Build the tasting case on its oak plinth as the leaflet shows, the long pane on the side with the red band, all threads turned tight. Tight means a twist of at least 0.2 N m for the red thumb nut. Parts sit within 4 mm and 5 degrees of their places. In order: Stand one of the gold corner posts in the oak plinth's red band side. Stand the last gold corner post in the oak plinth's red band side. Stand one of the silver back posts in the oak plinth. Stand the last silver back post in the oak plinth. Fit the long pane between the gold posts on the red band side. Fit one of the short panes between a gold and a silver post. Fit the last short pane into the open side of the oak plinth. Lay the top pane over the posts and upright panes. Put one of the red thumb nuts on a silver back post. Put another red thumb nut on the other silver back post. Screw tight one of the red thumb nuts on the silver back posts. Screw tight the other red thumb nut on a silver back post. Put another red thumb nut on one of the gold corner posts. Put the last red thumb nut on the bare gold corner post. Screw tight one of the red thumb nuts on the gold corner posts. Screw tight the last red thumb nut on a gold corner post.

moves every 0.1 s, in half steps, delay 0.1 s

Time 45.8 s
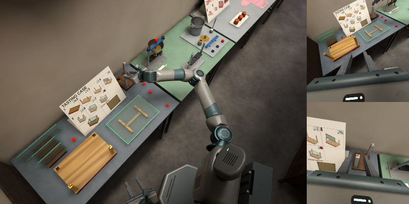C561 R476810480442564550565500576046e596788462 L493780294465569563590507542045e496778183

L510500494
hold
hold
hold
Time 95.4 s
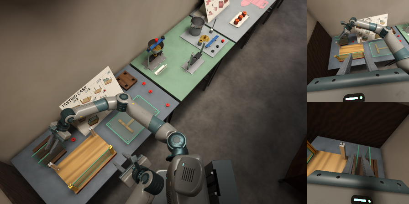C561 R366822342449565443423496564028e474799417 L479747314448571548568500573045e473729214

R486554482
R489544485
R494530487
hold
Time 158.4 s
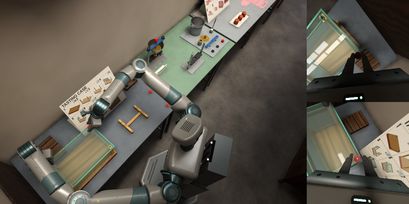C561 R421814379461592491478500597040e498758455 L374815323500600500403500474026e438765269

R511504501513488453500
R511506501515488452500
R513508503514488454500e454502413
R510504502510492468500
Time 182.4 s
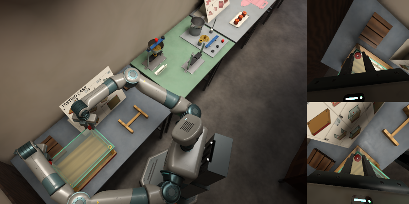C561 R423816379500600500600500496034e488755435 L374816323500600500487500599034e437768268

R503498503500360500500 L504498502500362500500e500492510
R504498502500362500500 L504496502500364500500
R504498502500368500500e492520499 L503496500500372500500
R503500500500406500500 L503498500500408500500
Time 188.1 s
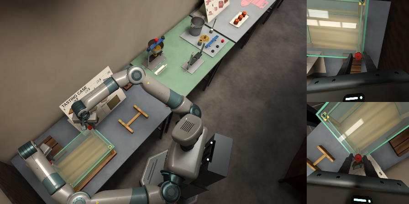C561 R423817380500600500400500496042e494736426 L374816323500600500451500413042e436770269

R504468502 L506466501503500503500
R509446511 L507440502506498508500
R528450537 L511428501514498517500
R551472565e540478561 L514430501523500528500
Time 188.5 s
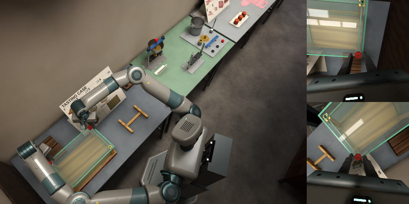C561 R423813380500600500400500495042e495734426 L374812323498600501452500413042e437768268

R567504587e550486586 L516438500531500537500
R570522595e554494593 L517444502534500542500
R568536595e552504592 L518446503537500545500
R563536588e549508584 L518448503537500545500
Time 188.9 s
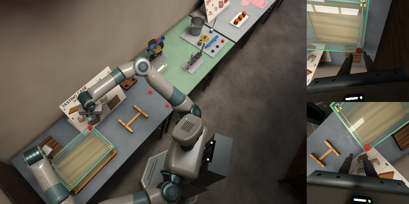C561 R432811392500600500400500496042e503731439 L376801323479597516451504413042e441767252

R553530573e542508567 L517452502536502540500
R542522554 L516456500531502534500
R525512531 L513464500524502527500
L511474501517500520500
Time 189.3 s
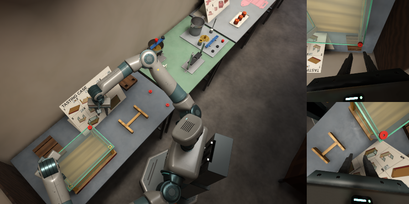C561 R441816405499600500400499496042e512731451 L378793323457583534450509414042e447772233

L507484502
hold
hold
R504498502
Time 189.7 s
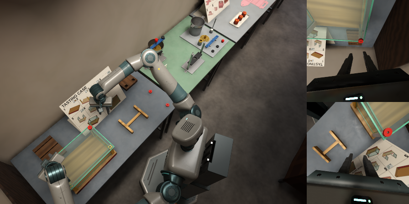C561 R443817406500600500400500496042e513731453 L379790323450577540449511415042e450774228

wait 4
L503500500
hold
hold
hold
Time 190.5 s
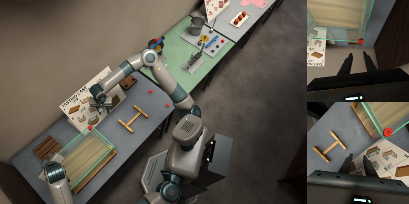C561 R443817407500600500400500496042e513731453 L379790323450577540449511415042e450774228

hold
B496500500
B484500500
B468500500
L513490497501500502500 B454499500
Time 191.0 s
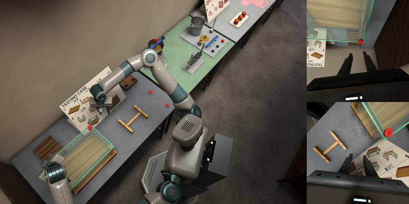C561 R444818406501600500400501496042e515731452 L380791323450577540449511415042e452774227

B444499500
L508492501 B440499500
B441500500
B447500500
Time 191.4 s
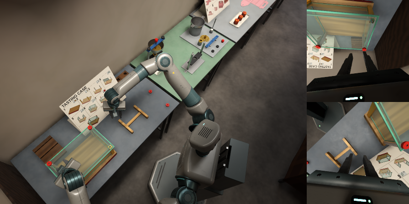C561 R466817399500600500400500496042e536731445 L403790315450576541449511415042e473774220

B457500500
B471500500
B487500500
hold
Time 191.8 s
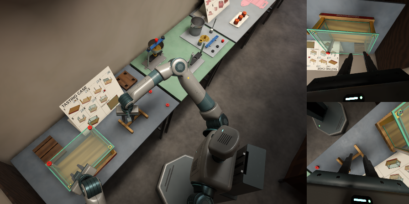C561 R484817392500600500400500496042e553732439 L420790309450576541449511415042e490774214

hold
hold
hold
hold
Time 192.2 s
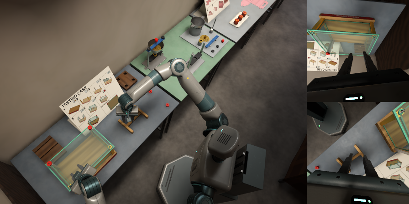C561 R482818393501600500400500496042e553732438 L419791310450577540449512415042e490774214

hold
hold
hold
hold
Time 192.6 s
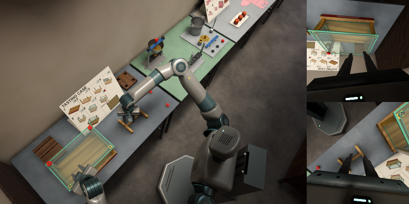C561 R484817392500600500400500496042e554731438 L420790309450576541449512415042e490774214

hold
hold
R509502508499490498500
R514506517496476495500
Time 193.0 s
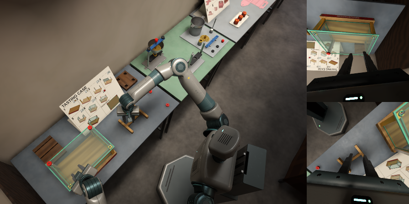C561 R484817392500600500400500496042e554731438 L420790309450577541449512415042e490774214

R521510529494460492500
R526512538492448491500 L503498503
R534514547490436488500
R542518554489424483500e504552546
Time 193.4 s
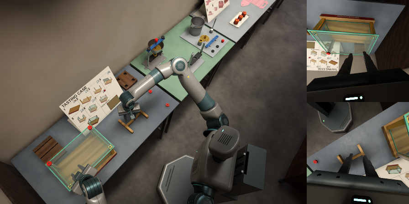C561 R486819396504600498403503477042e554736444 L420790309450577541449512415042e490774214

R548520564488410482500e504554546
R551524572486400480500e504556543
R555526579485392479500e503560542
R557526582484388477500e504556536
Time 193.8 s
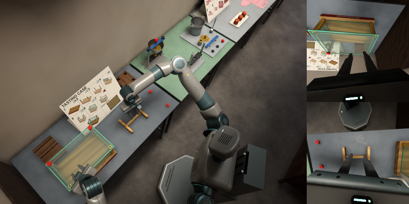C561 R493822406515599495426508433042e556744452 L420790309450577541449512415042e490774214

R557526585484388477500e503552532
R556524584484388477500e504546527
R556524586489388478500e505540525
R553526589495386478500e508534522
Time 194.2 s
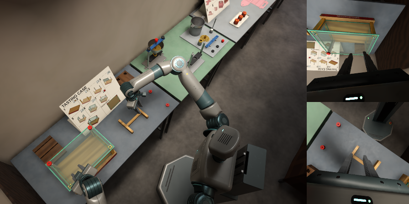C561 R502827420530595501483506402042e558753459 L420790309450577541449512415042e490774214

R551526593506386479500e512520518
R546524594516388482500e520494512
R545522595524388485500e530476511
R541520593525388487500e542478520
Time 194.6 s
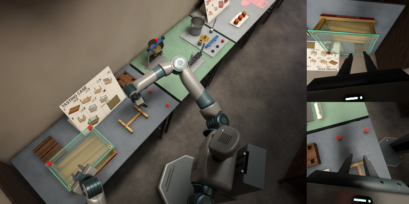C561 R511832436534591523548505412042e561756463 L420790309450577540449511415042e490774214

R538522593525388487500e556492534
R535522590525388487500e572506547
R532522585524392488500e587524558
R530520577522398489500
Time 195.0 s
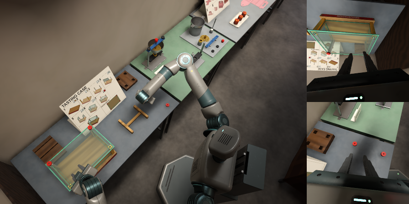C561 R517836452514584553592509462042e571754468 L420790309450577541449512415042e490774214

R525518568521410491500
R520518559519420492500
R516522551515434493500e599550548
R511528545512448495500e591564544
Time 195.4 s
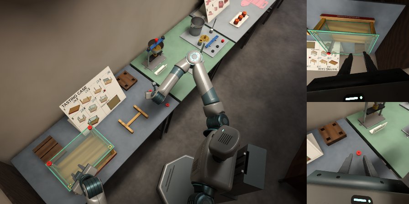C561 R521839464485576563598505517042e588759478 L420790309450577541449511415042e490774214

R505536537507466496500e565568535
R499538530506480498500e532556520
R495528519
R498516510
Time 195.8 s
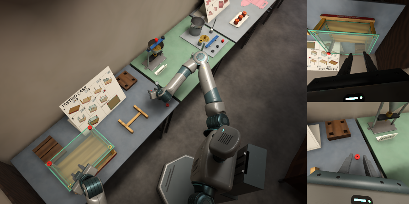C561 R522845471472573562591500541042e601769484 L420790309450577540449511415042e490774214

R500506503
hold
hold
hold
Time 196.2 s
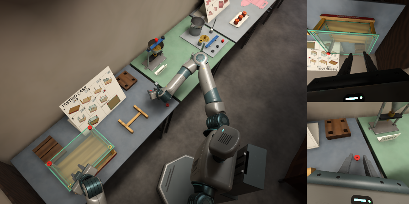C561 R522848472471573562591500542042e601772485 L420790309450577540449511415042e490774214

hold
hold
hold
R500498497
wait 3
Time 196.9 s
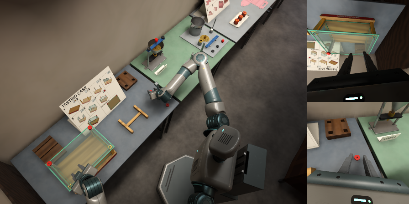C561 R522848472471573562591500542042e601771485 L420790309450577540449511415042e490774214

R496516508e498520504
R490536516e499538508
R488548523
R489542522
R494526515
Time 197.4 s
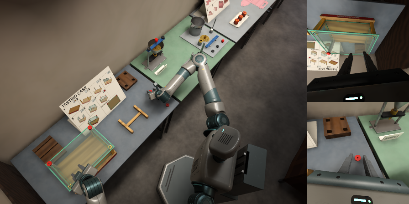C561 R520852474471573562591500542042e601776485 L420790309450577540449511415042e490774214

hold
hold
hold
R502498499498500501460
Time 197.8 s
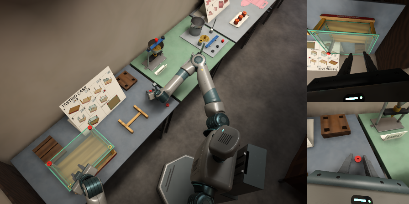C561 R519856476471573562591500542042e600778485 L420790309450577540449511415042e490774214

R502498499498500501460
R502498499500500500466
hold
hold
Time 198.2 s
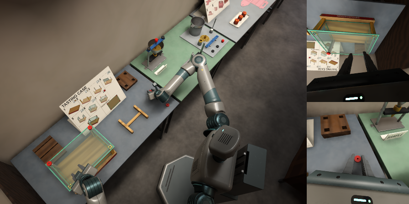C561 R519856476471573562591500542026e601778486 L420790309450577540449511415042e490774214

hold
R500476490
R495456478
R484446449
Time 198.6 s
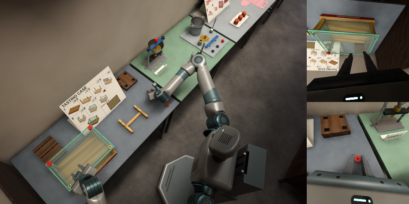C561 R519856476471573562591500542026e600778485 L420790309450577540449511415042e490774214

R475452422
R468462405
R465466401e397464460
R471472415e411468462
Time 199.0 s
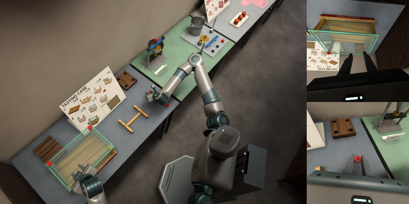C561 R515847465471573562591500542026e591773482 L420790309450577540449511415042e490774214

R481476436e432476468
R489486462e461486481
hold
hold
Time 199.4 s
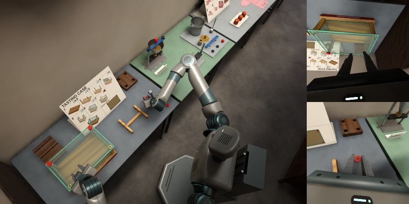C561 R511843453471573562591500542026e579768477 L420790309450577541449511415042e490774214

R502498499
hold
hold
B502497500
B509487500
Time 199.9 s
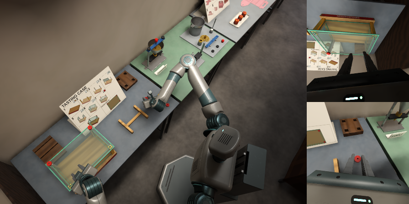C561 R511843453471573562591500542026e578768476 L420790309450577540449511415042e490774214

B518473500
B526461500
R500508513497500500500 B530454500
B530454500
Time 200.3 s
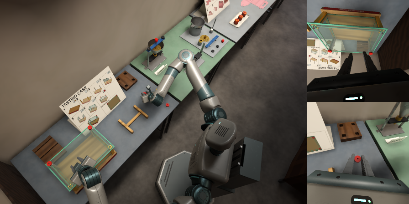C561 R507843466471573562591500542026e575768487 L416790323450576541449512415042e487774225

B526461501
B518473500
B508487500
hold
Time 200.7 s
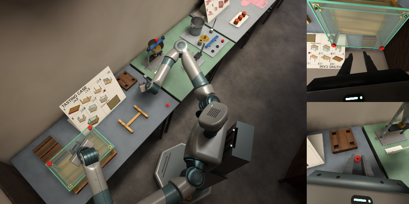C561 R503844485471574561591500542026e570768507 L412790342450577540449511415042e483774244

hold
hold
hold
hold
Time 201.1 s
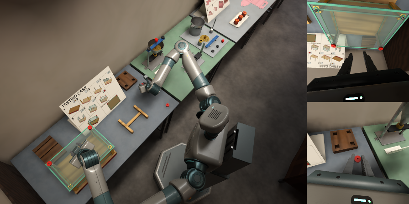C561 R503843483471573562591500542026e570768507 L413790339450576541449512415042e483774244

hold
hold
hold
hold
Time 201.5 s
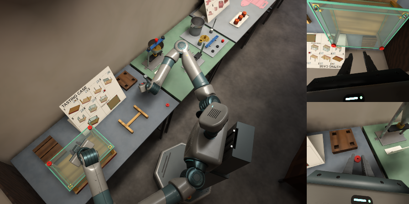C561 R503843484471573562591500542026e570768507 L413790340450577540449511415042e483774245

hold
hold
E506504
E527521
E557544
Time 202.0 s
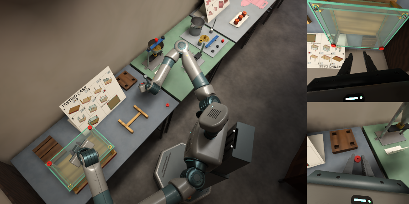C561 R503843484471573562591500542026e570768507 L412790340450577540449511415042e483774245

E584565
E593571
E578560
hold
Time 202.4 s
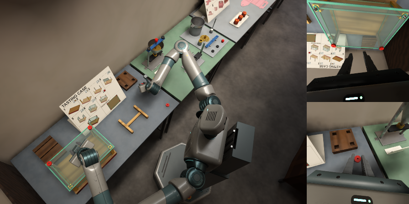C561 R503843483471573562591500542026e570768507 L412790340450577540449511415042e483774245

hold
hold
hold
hold
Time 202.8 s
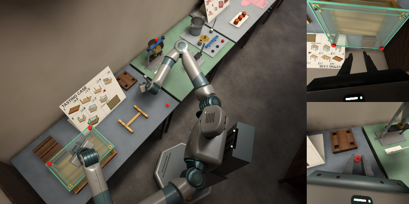C561 R503843483471573562591500542026e570768507 L412790340450577540449511415042e483774245

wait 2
L531494511499492494500
L565488521499482486500
L599482536497472478500
L619480543495464472500
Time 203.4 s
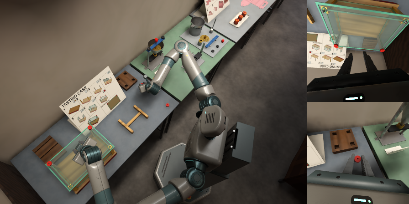C561 R503843483471573562591500542026e570768507 L418789342451579537455513412042e482773246

L629478549495462470500
L633478550494462468500
L635478548494462468500e486434579
L635478548494462468500e491428582
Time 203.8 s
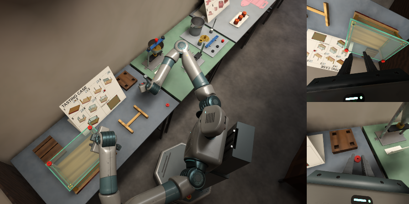C561 R503843484471573562591500542026e570768507 L439786350458587525477517404042e480764255

L637476549494460468500e504412577
L637476549494460468500e510410576
L637476549496460466500e523402571
L635478550496462466500e523414571
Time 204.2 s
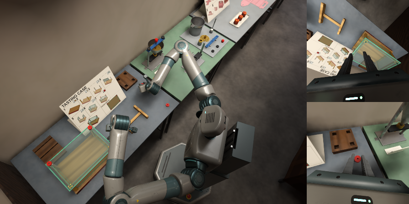C561 R503843484471573562591500542026e570768507 L462783359470594514503515401042e480750268

L634486554498460467500e519432571
L633494558500460467500e512452573
L629510566505460468500e504472569
L625524573511460469500e498484562
